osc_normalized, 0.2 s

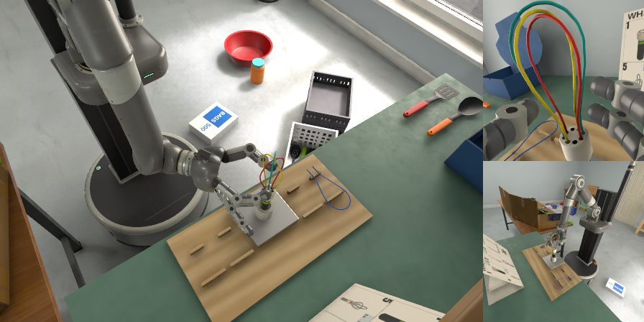R 671 121 190, 79 61 -2, 58 -75 -31, 50, tips 0 -38 176, 30 36 178, 0 36 178, -30 121 160. Base. Camera 930 -173 841, -43 36 -83, 62 78 2

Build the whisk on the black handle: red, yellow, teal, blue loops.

[-0.072, -0.052, 0.039, 0.000, 0.000, 0.000, 0.34, 0.000, 0.000, 0.000, 0.000, 0.000, 0.000, 0.000, 0.000, 0.000, 0.000, 0.000, 0.000, 0.000, 0.000, 0.000]
